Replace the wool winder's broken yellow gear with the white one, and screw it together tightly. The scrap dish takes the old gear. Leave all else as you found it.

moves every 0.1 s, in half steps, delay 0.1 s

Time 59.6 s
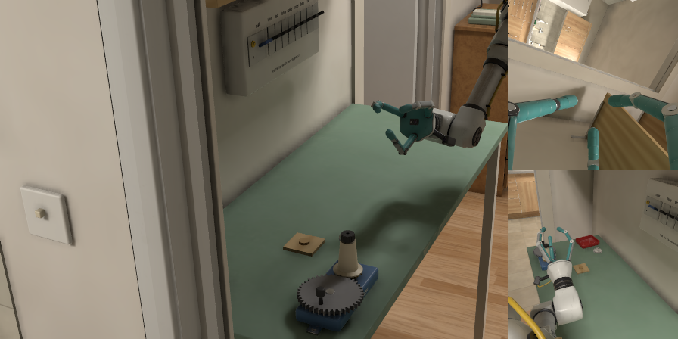C524 R559637606453463420510408537048t500469699i526515700m474515700e655609703

R510518440552450536500
R509518442550450537500
R509520442550450537500
R510520444550450537500
R511520441550452537500
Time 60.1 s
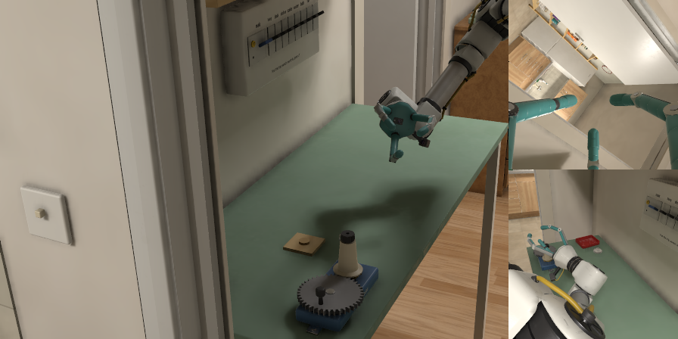C524 R563643593494489401527404509050t500469699i527516699m473516700e641611703

R513518440548452538500
R512518439549452539500
R512518439552452540500
R511518437554456541500
R508516436554460541500
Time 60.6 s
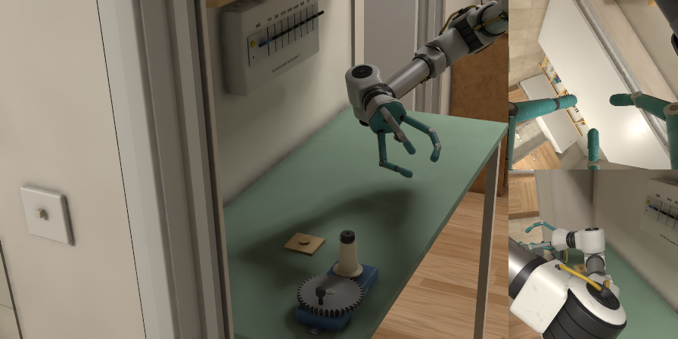C524 R568650580526527407554416490050t500469699i527516699m473516700e623618699

R506516435556466544500
R500516438556472547500
R493514442557480551500
R486512446557490553500
R475508454554502557500
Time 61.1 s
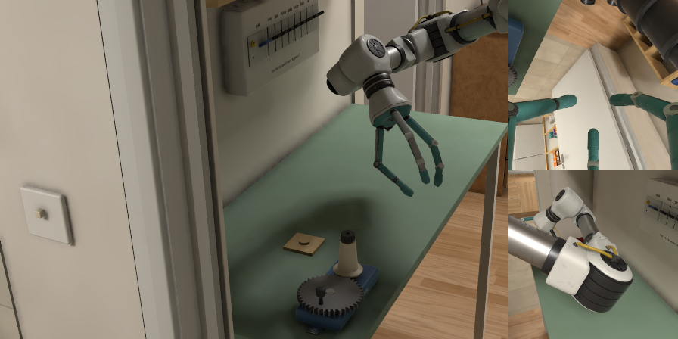C524 R568657569528570434581446476050t500469699i527516699m473516700e599619690

R465506462549512560500
R456502474543522561500
R450500484538530561500
R443496492531536561500
R440494499525540557500
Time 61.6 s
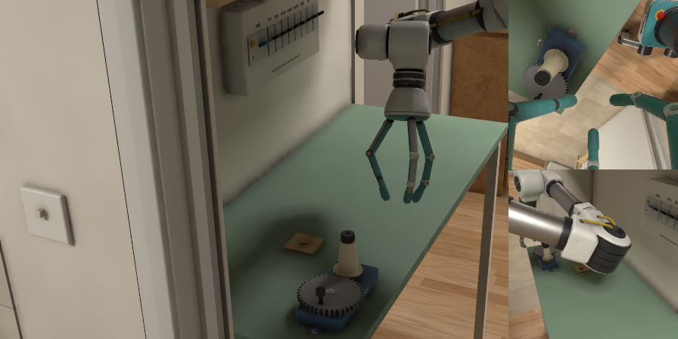C524 R556660565485591462589496455050t500469699i527516699m473516700e579615679

R446494502518536549500
R457494505512530539500
R476494502508518523500
hold
R499498498
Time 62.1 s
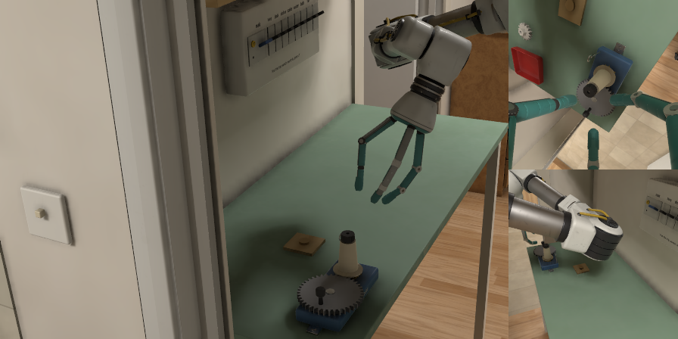C524 R544659567452585479574526438050t500469699i527516699m473516700e570616669

hold
hold
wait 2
R504496495
hold
hold
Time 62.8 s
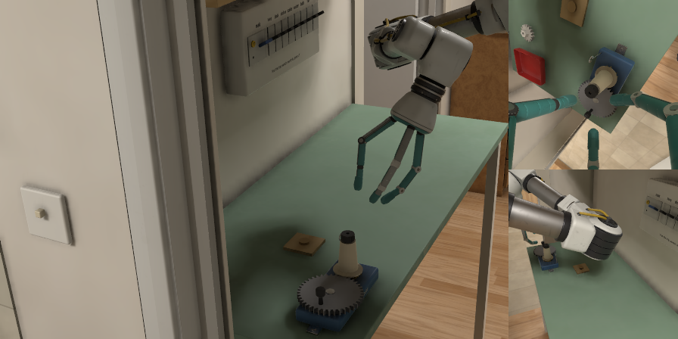C524 R544659567452585480573527438050t500469699i527516699m473516700e570616668

hold
R503498496
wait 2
R486506492504508486500t500505500i496498500m504497500
R470514487509516470500
R445524478514526447500t500501500i498499500m502499500
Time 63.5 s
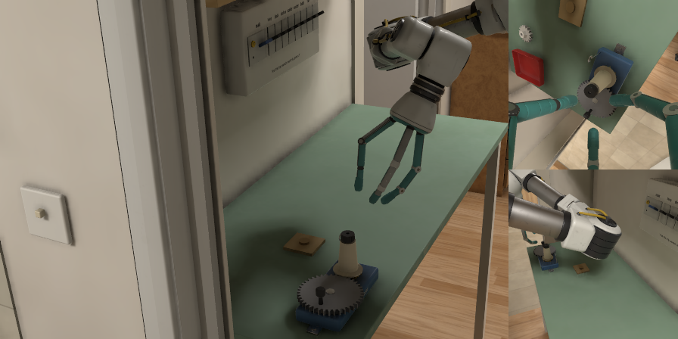C524 R543660567454587481573525436045t500472699i525515699m475514700e569616667

R432534471518534433500t500508498i489493497m512494497e442488415
R433546470516546430500t500501500i499499500m501500500e439468417
R444556476513556440500e451468431
R463558486507558462500e477492458
R483552494502554483500
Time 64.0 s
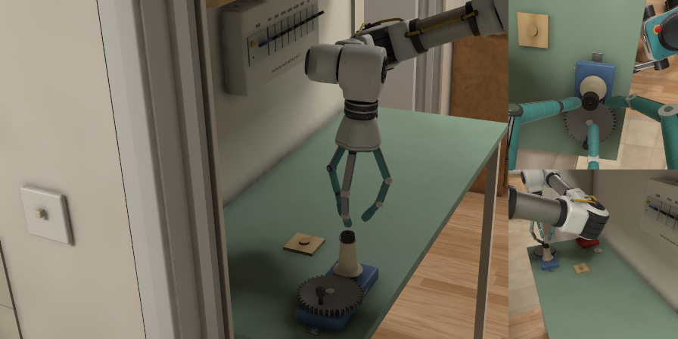C524 R534669563492600498560503420036t500475699i521512699m479512699e557613650

R497540499500542496500
R503530501500532500500
R502518499500520500500
hold
hold
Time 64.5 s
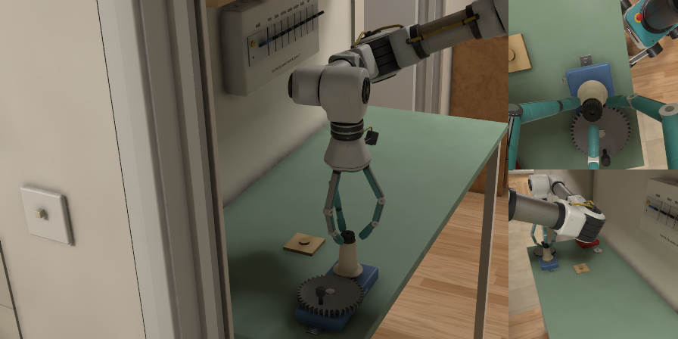C524 R532678563501600500532500405039t500474699i523513699m478513700e557616647

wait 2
Rt500505500i495498500m505497500
R502498499t500511500i491495500m510494500
Rt500511500i490494500m510494500
Rt500504499i494496498m506496498
Rt500509496i488493495m513492494
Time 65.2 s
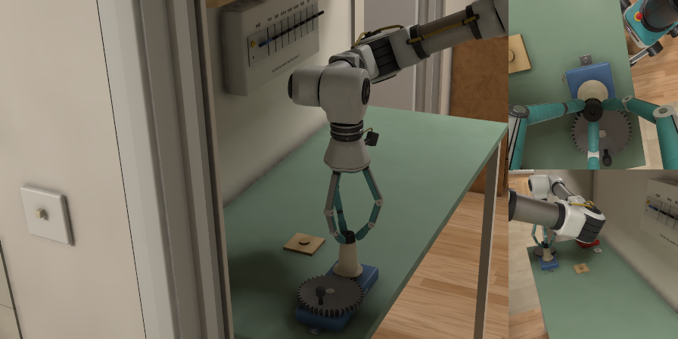C524 R531678563500600500532500405023t500482700i515509700m485509700e557616647

Rt500516493i481489491m520488490
Rt500512495i486492494m515491493
hold
R504496498501498502500
R504496498501488502500t500511497
R504496498500450500500
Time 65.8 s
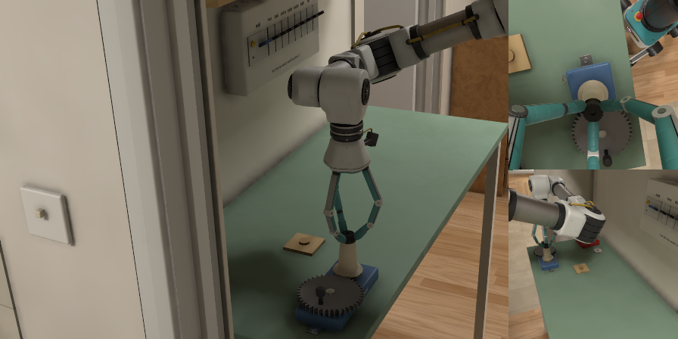C524 R531678563500600500532500405020t500483698i514508698m486508698e557616647

R504496498500408500500
R502496499500378500500
R503496496500368500500i489489495m518496494
R503496496500364500500t500511496i490484494m521499493
R503496496500362500500t500514495i491480493m525500492
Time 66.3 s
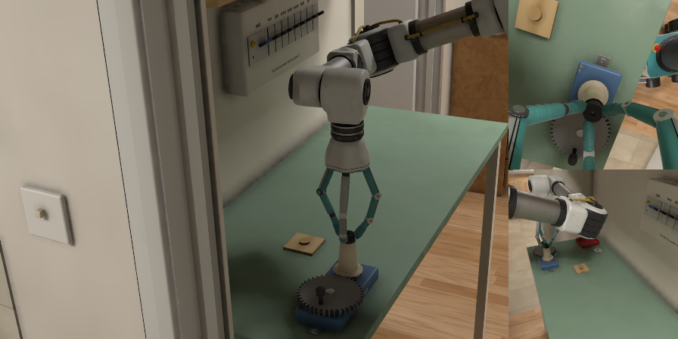C524 R531678563500600500581500442020t500483698i509513698m483502698e556612648

R503496501500362500500t500516494i490476492m524499492
R502496504500362500500t500517494i490472491m522502493
R502496504500362500500i493469491m522505493
R502496504501362502500i494467491m523506493
R497496504501364502500
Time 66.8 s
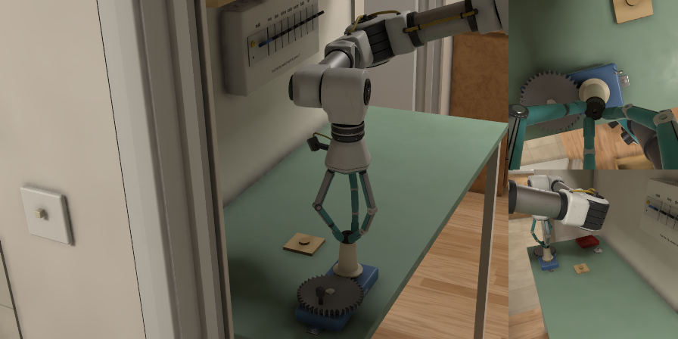C524 R532678562500600499592500539016t500484697i508514697m489502697e554607648

R494496506501364502500m518501494
R491496505500364500500
R489496501501364502500t500515495m514497495
R490496499501364502500
R489496497499364503500
